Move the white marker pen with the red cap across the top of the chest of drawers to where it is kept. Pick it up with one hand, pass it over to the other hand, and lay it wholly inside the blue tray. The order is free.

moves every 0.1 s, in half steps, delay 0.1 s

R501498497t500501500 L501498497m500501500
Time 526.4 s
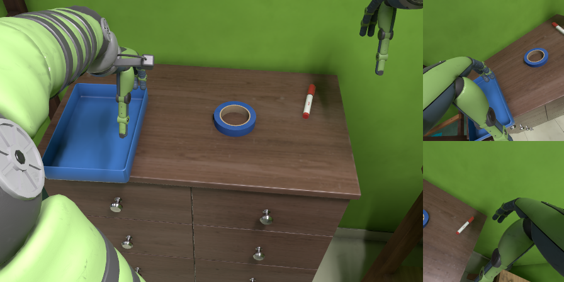C547 R586611428500600500509500600118t515472641i523610644m506610644e622543314 L464626399500600500491500400118t515527641i523390644m506390644e465537285

R498504501500496500500t500506502i500494500m500494500 L503498501502504499500t500495502i500506500m500506500
R495512508500488500500t500511502i500488500m500488500 L506498506503510498500t500489502i500512500m500512500
R490524518500478500500t500511504i500488500m500488500 L511498514505520497500t500489502i500512500m500512500
R487534527502470499500t500512501i500488500m500488500 L515498524506528494500t500491503i500512500m500512500
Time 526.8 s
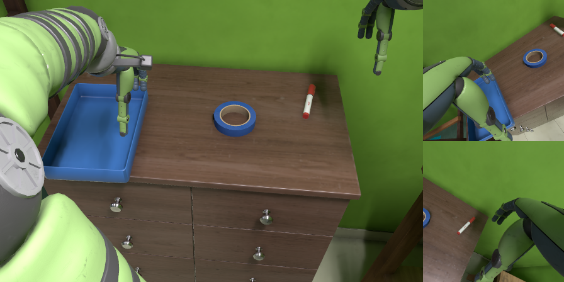C547 R585613429500600500504500600103t515482644i523600644m506600644e622544316 L465626401501600501485501401102t515518643i523400644m506400644e465537286

R481542533501462497500t500510500i500488500m500488500 L517500530507536493500t500491501i500512500m500512500
R480548539501458497500t500506498i500488500m500488500 L517500534509540492500t500491500i500512500m500512500
R476552541499454498500t500505499i500488500m500488500 L518502536509544492500t500495498i500512500m500512500
R479552542500454500500t500506501i500488500m500488500 L519500538509544492500t500498498i500512500m500512500
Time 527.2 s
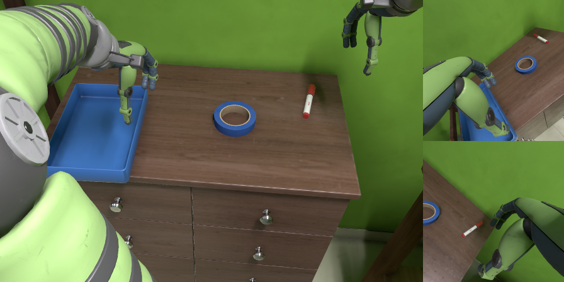C547 R581622436502600500480501598080t515490645i523585644m506586644e624550325 L468626407506600505464507407080t515510646i523415644m506415644e464539293

R478554540502454499500i500488500m500488500 L521500537509544492500t500499497i500505500m500505500
R480554539502454499500t500508499i500489500m500489500 L521500537511544491500t500494499i500505500m500505500
R479556537501454497500t500506500i500495500m500495500 L521502537511544491500t500490502i500503500m500503500
R480556539501454497500t500509501i500497500m500496500 L521504537511544491500t500488502
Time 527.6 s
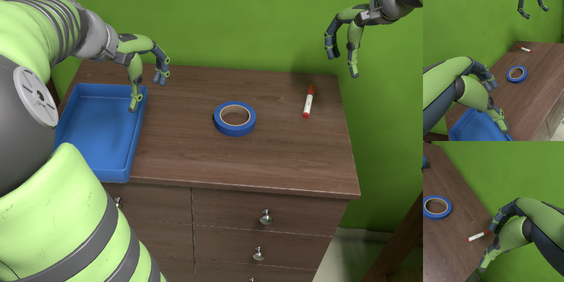C547 R577631444504600501453501588059t515498645i523572644m506572644e628560336 L471627414513599508441514420068t515506644i523423644m506423644e461542303

R479558537499454498500t500512502 L521508537511544491500t500489502
R480558536500452500500t500503501i500497500 L520508535511544491500t500498501i500503500m500502500
R481558533500452500500t500511502i499491498m500495499 L520510535511544491500t500490502i499509498m500505499
R483560532502452499500t500503500i500500499m501500500 L520510535509544492500t500499500i500501500m500501500
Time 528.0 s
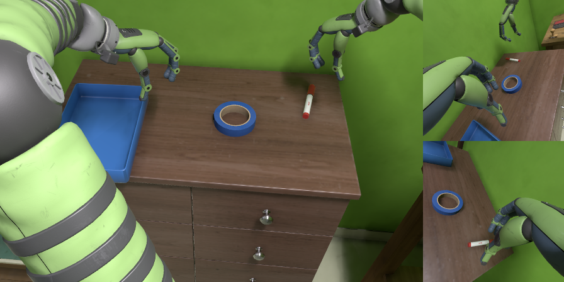C547 R573642450504600502430502572047t515507646i523568644m506570644e629574347 L475628421521597509423522440054t515496646i523427644m506426644e458548315

R484560531501454497500t500507500i500497499m500498499 L523514533508544490500t500491501i500503499m500502499
R486564530501454497500t500500499i501505501m500502500 L522516531508544490500t500501499i501495501m500497500
R487562527501456497500 L521520529509542492500
R491562523501458497500m500502501 L519520526509540492500
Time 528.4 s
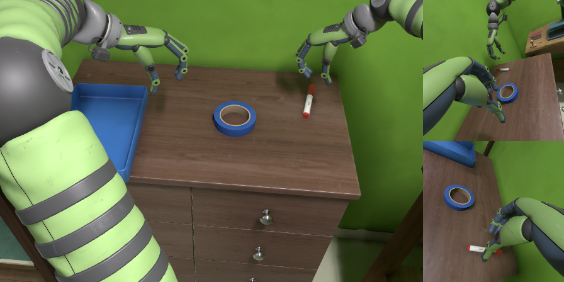C547 R570653456505600503413503550042t515512646i523569643m506569643e626590357 L479631427528596508412529463051t515492646i523426644m506425643e455557327

R494556516502464499500 L520522520507534493500t500502500
R496552509500470500500 L517522513506528494500
R499542506500478500500 L514520508505520497500
R501532502 L511516502503514498500
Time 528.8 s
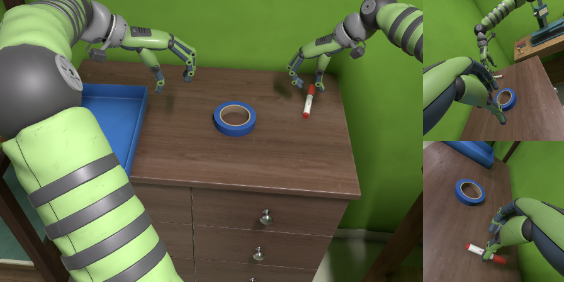C547 R569662459505600504405504532043t515512646i523570644m506570644e621603362 L482635430533594506408534481054t515494646i523425644m506425643e454565336

R502516499500494500500 L507510500
R502506496
hold
hold
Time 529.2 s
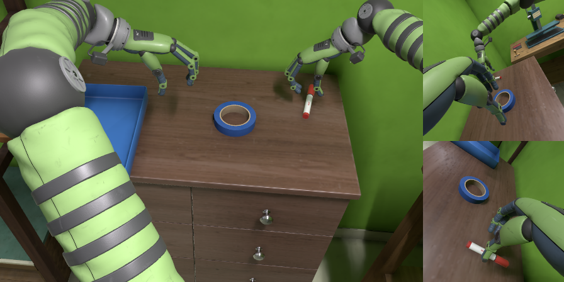C547 R569665460505600504405504530043t515512646i523570644m506570644e619606362 L482637430534594506407534484054t515494646i523425644m506425643e454566337

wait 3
R504496495 L502496496
R505496492 L504496495
hold
hold
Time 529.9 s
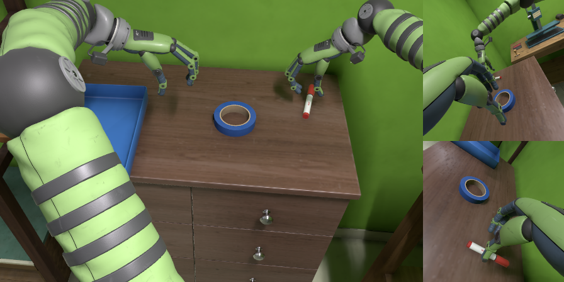C547 R569665459505600504405504530043t515512646i523570644m506570644e621605362 L482637430534594506407534484054t515494646i523425644m506425643e454566337

hold
hold
R503526498t499505500i500495500m500495500
R504554500499500498500
R506574498t500505500m500494500
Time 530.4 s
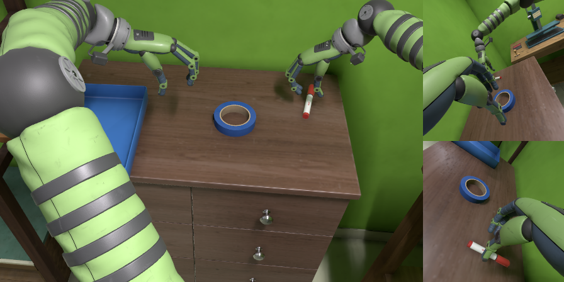C547 R570668459505600504405504530036t515516646i523567644m506567644e621607362 L483637430534594506407534484054t515494646i523425644m506425643e454566337

R504570500t500505500i500495500m500494500
R505550497t500505500m500495500
R505532497500500500500t500505500i500495500m500494500
Rt500505500i500495500m500494500
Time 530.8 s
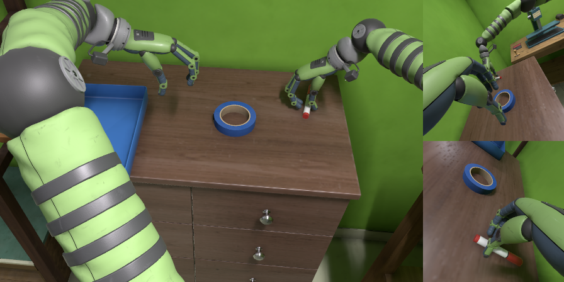C547 R570679459506600504405505530024t515522647i523562644m506560644e621611363 L483637430534594506407534484054t515494646i523425644m506425643e454566337

Rt500505500i500495500m500494500
Rt500505500i500495500m500494500
R501498497t500505500i500495500m500494500
Rt500499500i500495500m500500499
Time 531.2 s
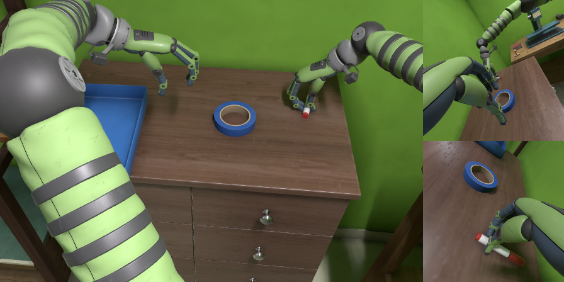C547 R570679460506600504405505530015t515526647i524556644m506554645e621612364 L483637430534594506407534484054t515494646i523425644m506425643e454566337

Rt500501500i499499500m500498499
Rt501513500i498494497m500495497
Rt502527498i497488494m499491496
Rt502536496i497483492m499489495
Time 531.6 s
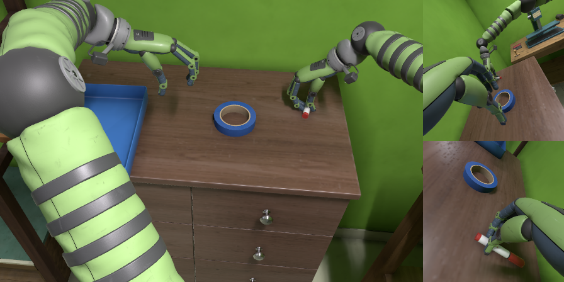C547 R570679460506600504405505530012t515527647i523554643m506553644e621612364 L483637430534594506407534484054t515494646i523425644m506425643e454566337

Rt502534496
Ri497483492m500488495
R502498496
R502484496
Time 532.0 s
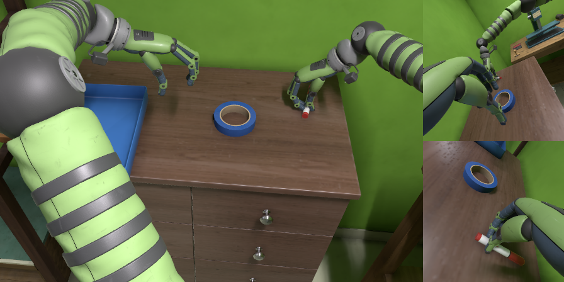C547 R570679460506600504405505530010t514529647i522554643m506553644e621612364 L483637430534594506407534484054t515494646i523425644m506425643e454566337

R498468494499498503500
R488442484499494506500
R475424471498490508500
R455416455499484513500
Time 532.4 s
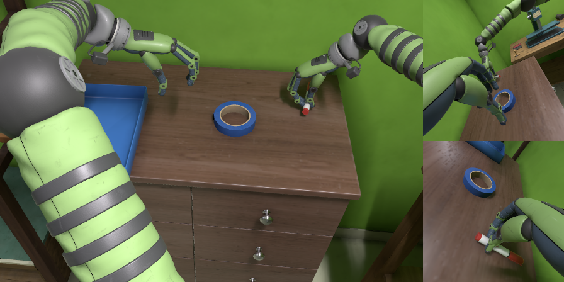C547 R568672458504600503404503527010t514529647i522554643m506554644e621608363 L483637430534594506407534484054t515494646i523425644m506425643e454566337

R441420440499480517500
R427430430500478522500
R419440426500476522500
R414450424498476523500
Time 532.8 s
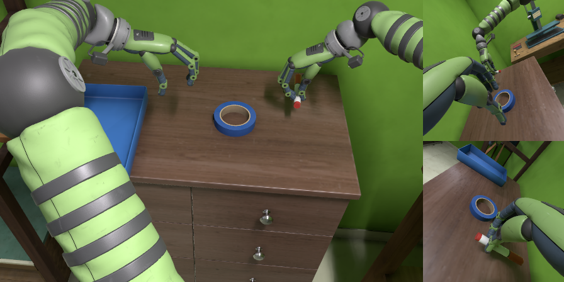C547 R556659447493600503401492515010t514529647i522554643m506554644e626599360 L483637430534594506407534484054t515494646i523425644m506425643e454566337

R408460423498474523500
R408466423498476523500e507502500
R405472425500476522500 L506496498
R404476428498476520500 L520498502
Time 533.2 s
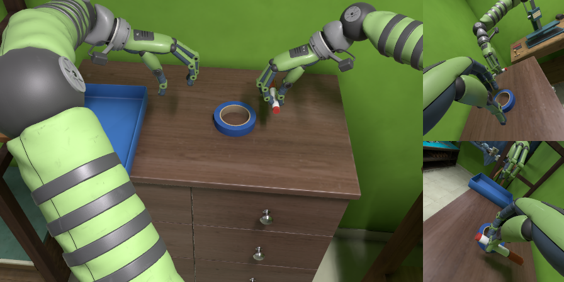C547 R539653434480598500402480500010t514529647i522554643m506554644e628597359 L483637430534594506407534484054t515494646i523425644m506425643e454566337

R401482430498476520500 L539498506497500499500
R403486436498478520500 L564502511
R409488442497482518500 L582504514494498499500
R420492456499486513500 L582504514494498499500
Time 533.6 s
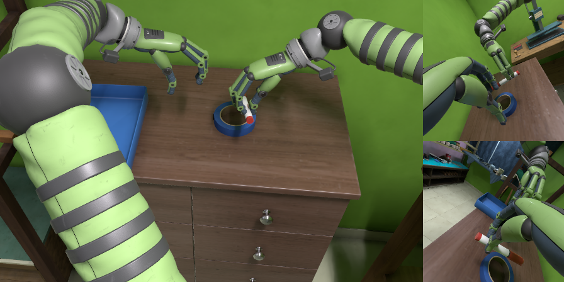C547 R521650423469595495406469488010t514529647i522554643m506554644e623600360 L491637432534594504408534483054t515494646i523425644m506425643e457566339

R435494468500492507500 L570502513494498499500
R455496481t504532495i498484493m499487493 L548500508
R471496488 L531498504
L516498499
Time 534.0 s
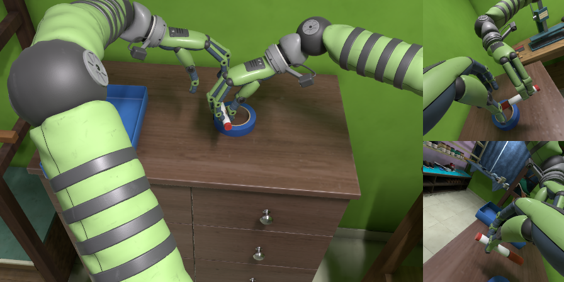C547 R511650419467594494407466484010t514529646i522554643m506553644e618601361 L501638434534594502408534482054t515494646i523425644m506425643e460566342

hold
hold
hold
L512522500497500499500t500498500i500503500m500502501
L520548502t500496500i500505500m500504500
